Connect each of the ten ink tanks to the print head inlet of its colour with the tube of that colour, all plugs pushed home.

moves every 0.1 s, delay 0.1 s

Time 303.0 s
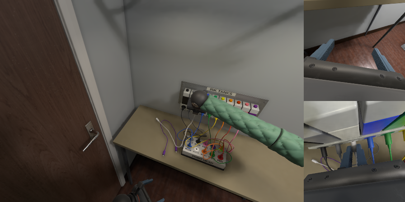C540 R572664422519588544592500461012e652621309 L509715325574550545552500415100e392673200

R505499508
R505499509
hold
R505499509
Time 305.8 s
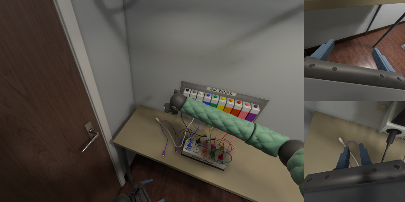C541 R528670427489584554598499520025e635624322 L509714324574550545552500415100e392673199

R470535508503481501500e483509506
R477533507502484501500e486508505
R483529505502486501500e488506504
R488523504502489501500
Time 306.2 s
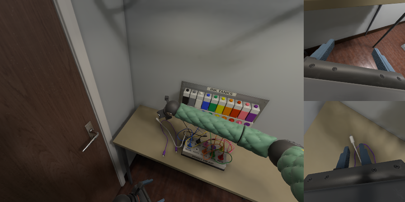C541 R517684430476582552590499543025e629627324 L509714324574550545552500415100e392673199

R494517502501492501500
R497510501500495501500
hold
R499500499
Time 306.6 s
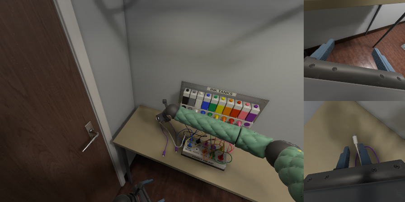C541 R515690431470581550586500551025e628628324 L509715324574550545552500415100e392673199

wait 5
R501498499
hold
hold
hold
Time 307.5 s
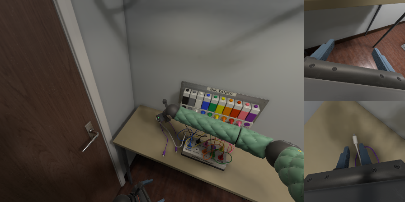C541 R515690431470581550586500551025e628628324 L509715324574550545552500415100e392673199

R497503505501500500500
R495507510502499500500
R493512512
R493514512501499501500
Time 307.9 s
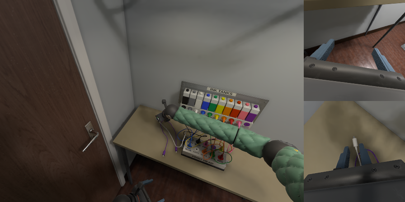C541 R513693435470580551586499551025e625629326 L509715324574550545552500415100e392673199

R495515509501499501500
R496514506
R498510503501500500500
R499508501
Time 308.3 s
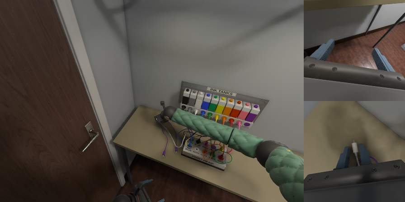C541 R512700438469579552585500552025e621632326 L509715324574550545552500415100e392673199

R500505500
R499503500
hold
hold
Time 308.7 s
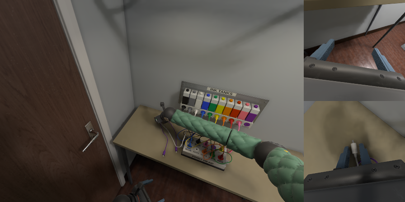C541 R512702439469579552585499552025e620633326 L509715324574550545552500415100e392673199

R500498498500500500474
hold
R500499499
hold
hold
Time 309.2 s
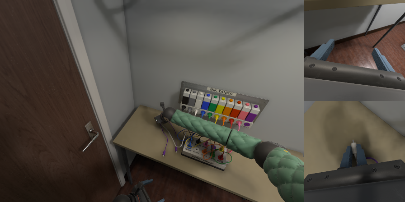C541 R512702439469579552585499552012e620633326 L509715324574550545552500415100e392673199

hold
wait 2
R501487498500499500500e504492504
R503475496500496500500e511485506
R507464492499490499500e519475508
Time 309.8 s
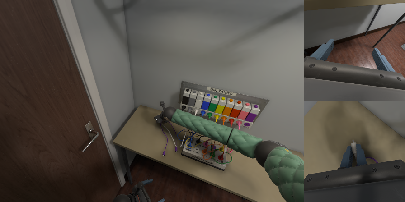C541 R512697438468579551584499554012e622630327 L509714324574550545552500415100e392673199

R512459488497484498500
R516455484496479497500
R520456480495476496500
R524457478494474494500
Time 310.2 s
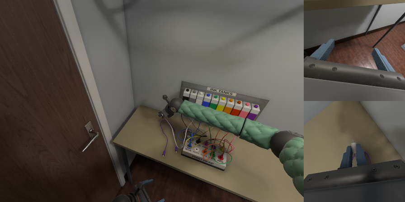C541 R517682433460582540570499572012e631619329 L509714324574550545552500415100e392673199

R526459476494474492500
R527462475494475491500
R529464474494475489500
R531466472495475488500
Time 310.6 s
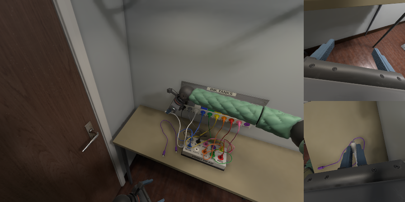C541 R530664422461591516535499594012e645600329 L509714324574550545552500415100e392673199

R532470471496476487500
R533473469497477486500e514470500
R533476468498477484500
R532481467499478483500
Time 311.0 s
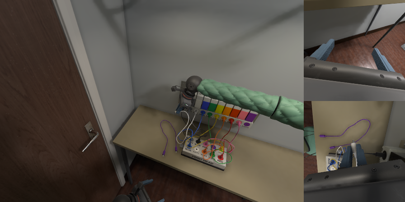C541 R544654410477597501501499600012e652587328 L509714324574550545552500415100e392673199

R530484466501478483500
R529489464502478483500
R526494463503478482500
R522498462505479482500e510484494
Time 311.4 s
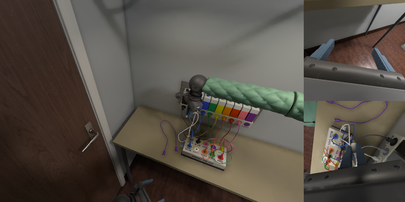C541 R556649395501600501469499595012e659579324 L509714324574550545552500415100e392673199

R518502462507480482500
R514506463509480482500
R510510464510480482500
R507513467511481483500
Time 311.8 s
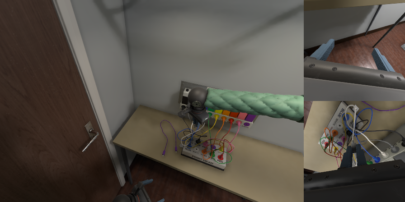C541 R563652380524595518442499582012e663576321 L508714324574550545552500415100e392673199

R503514469512481484500
R500516471514481485500
R497517473516482485500
R495518475517483486500
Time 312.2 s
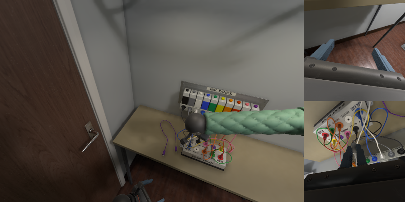C541 R564659368536582544422500563012e662579320 L508714324574550545552500415100e392673200

R493519477518482487500
R493521483518483489500e491516505
R495523490516485491500e491514505
R501524501511491495500e494511502
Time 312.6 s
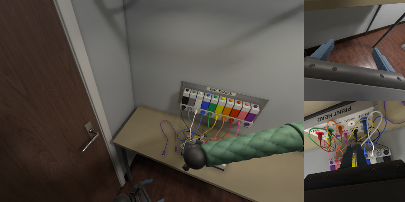C541 R562669361534562571409501542012e658586322 L509715324574550545552500415100e392673200

R505524510
R507520512
R506516510
R504510506
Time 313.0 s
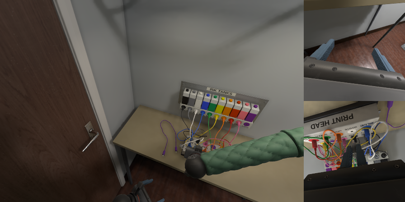C541 R565679365533558574408500540012e658589322 L509715324574550545552500415100e392673200

R501506503
R500502501
hold
hold
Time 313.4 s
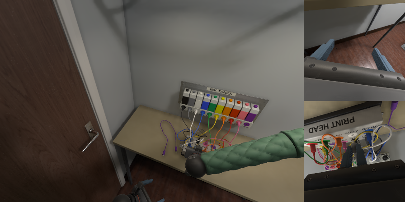C541 R565681367532558574408500540012e658590321 L509715324574550545552500415100e392673200

hold
R502504507
R505509513
R503509509
R501506503
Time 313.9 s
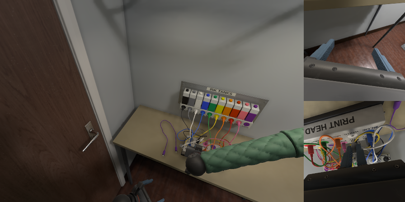C541 R567684370533558574408500540012e658590321 L509715324574550545552500415100e392673200

R499505499
R499505498
R499508498499499500500e496501504
R499510498498500500500
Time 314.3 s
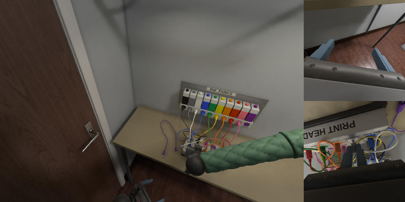C541 R567686370532558575408500540012e657591322 L509715324574550545552500415100e392673200

R500508499497500501500
R500507499497500501500
hold
hold
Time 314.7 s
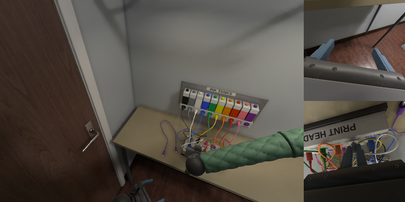C540 R567687371533559574408501540012e657591323 L509714325574550545552500415100e392673201

R500507499
R501508499
hold
hold
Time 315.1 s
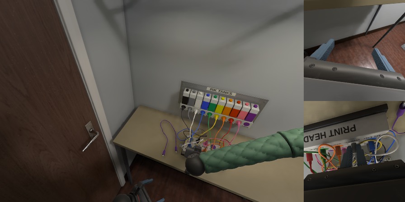C540 R567688371532559574408500540012e657592323 L509714325574550545552500415100e392673201

hold
R501502499499500500500
R501498499500500500500
hold
R501497499501500499514
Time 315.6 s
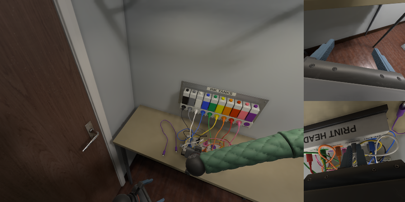C541 R567688370532559574408500539012e657591322 L509714325574550545552500415100e392673200

R500497499501500499500
hold
hold
R499498498
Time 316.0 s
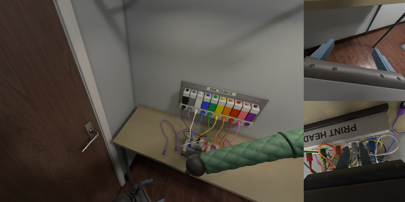C541 R567687370532558574408500539026e657591322 L509714324574550545552500415100e392673200

R497493494
R495486490
R493480489
R491477491499500500500
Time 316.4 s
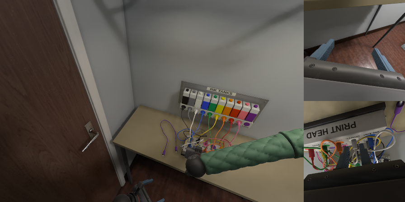C541 R566683367532558574408501539026e658590321 L509714324574550545552500415100e392673200

R482475496495500502500
R473475503490499504500e492485514
R465485511484498507500e486485519
R463498517480498508500e483489520
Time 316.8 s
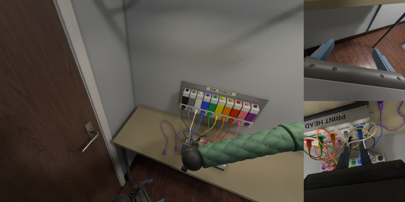C541 R556674368528570566408501538026e655586327 L508714325574550545552500415100e392673200

R464505519477499509500
R469507516476499510500
R473508512476499510500
R475508510476499510500
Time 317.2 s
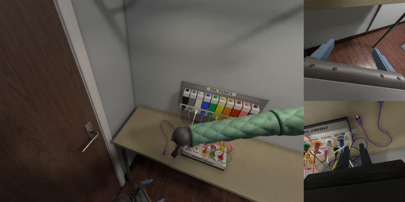C541 R543678375516591538407501536026e649583333 L509715324574550545552500415100e392673199

R477508508476499510500
R479508507476499509500
R480508505476499509500
R481508504476500510500
